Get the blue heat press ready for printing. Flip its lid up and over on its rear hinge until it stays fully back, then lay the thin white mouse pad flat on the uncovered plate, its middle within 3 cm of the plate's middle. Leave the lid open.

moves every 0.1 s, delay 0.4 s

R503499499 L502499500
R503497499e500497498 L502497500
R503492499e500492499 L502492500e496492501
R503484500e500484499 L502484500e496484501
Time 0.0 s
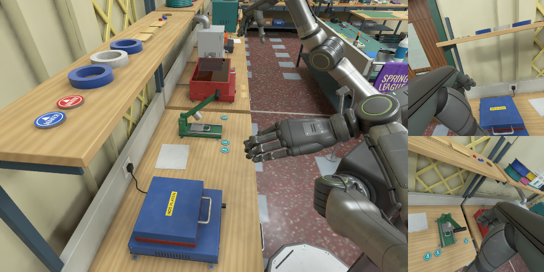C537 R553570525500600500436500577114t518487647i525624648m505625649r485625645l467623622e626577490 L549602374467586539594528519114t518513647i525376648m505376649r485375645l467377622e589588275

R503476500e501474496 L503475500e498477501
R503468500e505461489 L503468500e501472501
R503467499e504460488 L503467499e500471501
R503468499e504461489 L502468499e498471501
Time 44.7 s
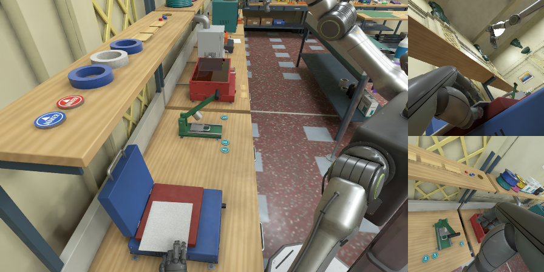C537 R552540525500600500436500577114t518487647i525624648m505625649r485625645l467623622e626548490 L482715360493526596502597474000t517454647i527436648m505436648r488449566l474450560e549681295

Lt500506500i500493500m500494500r500501502l501502502
Lt501505500i500492500m501492500r500501505l500501504
Lt501504501m503493501r500504506l501503505
L501498499i501498500m503498501r500502507l501501506
L501498493i501500501m503500501r500500505l500500504
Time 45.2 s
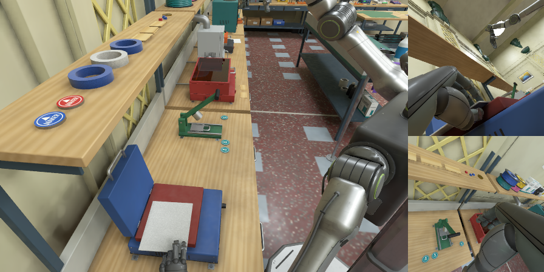C537 R552540525500600500436500577114t518487647i525624648m505625649r485625645l467623622e626548490 L482715360493526596502597474005t517456647i527433649m503433648r488449566l474450560e549681295

L500498486r500499504l500500504
L500498478r500500503
L499498473l501501503
L496496473497501500500r500501502
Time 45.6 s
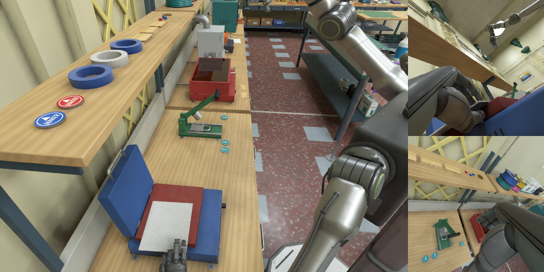C537 R552540525500600500436500577114t518487647i525624648m505625649r485625645l467623622e626548490 L482715360493526596502597474018t517462648i528426649m506426649r488452574l475453567e550681295

L494494477493502501500r500500501
L490490484488504501500
L488487489485506501500
L485485493482507501500
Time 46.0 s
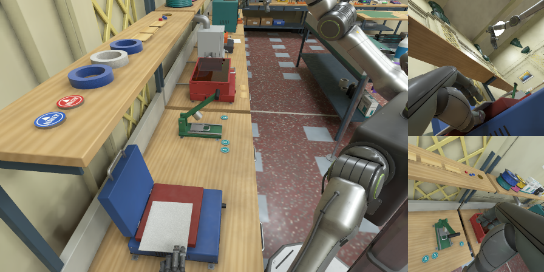C537 R552540525500600500436500577114t518487647i525624648m505625649r485625645l467623622e626548490 L481715354493526596502597474018t517462648i528426650m508426649r488452577l474453570e549680295

L484485495481507501500
L484485496480507501500
L485485496480507501500
L487486496482506501500
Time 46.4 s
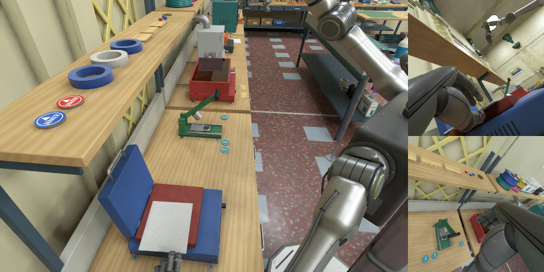C537 R552540525500600500436500577114t518487647i525624648m505625649r485625645l467623622e626548490 L478713346498539592500592461018t517462648i528426649m508426649r488452578l475454571e545674293

L489488497486505501500
L494492498491503501500
hold
hold
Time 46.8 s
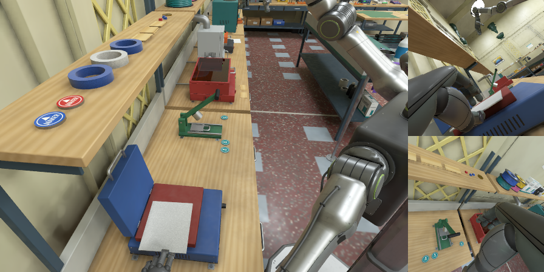C537 R552540525500600500436500577114t518487647i525624648m505625649r485625645l467623622e626548490 L472709344505559581495581441018t517462648i528426649m508426649r488452578l475454571e538664292

L502498500
hold
L502498500500500500500
Lt505498500i501495501m500499500
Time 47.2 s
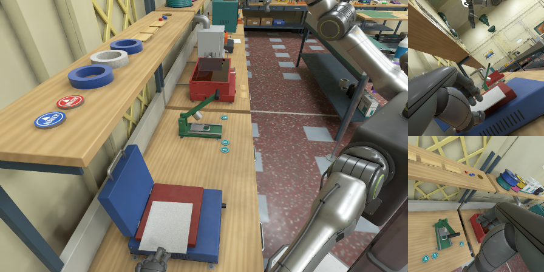C537 R552540525500600500436500577114t518487647i525624648m505625649r485625645l467623622e626548490 L469708343508567574493574433018t517462648i528426649m508426649r488452578l475454571e534658292

Lt533484496i503470501m500486504r500501506l500500501
Lt555463481i504433489m500448505r498489541l499500517
Lt554444463i503423476m499414489r493439564l490475547
Lt525436450i500439470m498418476r491387538l480424544
Lt495447456i499469478m498442467r493393503l476407515
Lt488470474m498473478r497433474l482429487
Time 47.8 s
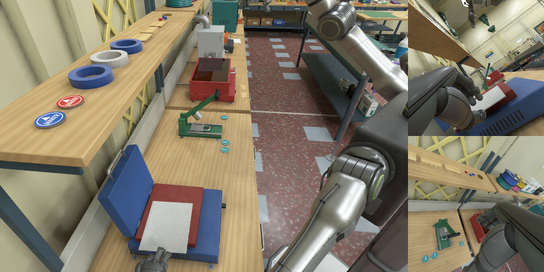C537 R552540525500600500436500577114t518487647i525624648m505625649r485625645l467623622e626548490 L469708343508567574493574433020t527459648i530418651m508423650r489452580l475454571e534658292

Lt492490493i498501501m499490491l493471483
Lt499508507i492525520m499524517r500503502l498495495
Lt493526515i488564532m499583525r502551523l502520512
Lt479541514i492595524m501620487r506605504l515570512
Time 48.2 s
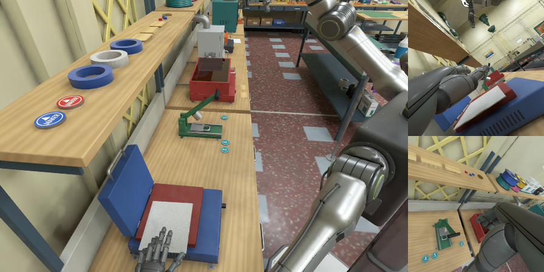C537 R552540525500600500436500577114t518487647i525624648m505625649r485625645l467623622e626548490 L469708343508567574493574433038t579390598i532337623m506329633r480352636l456388623e534658292

Lt461550501i497582508m503599451r508606458l523590476
Lt456549497m503548447r507567440l519569452
Lt458549496i500517496
Lt463547491i499507498m500503492l504502481
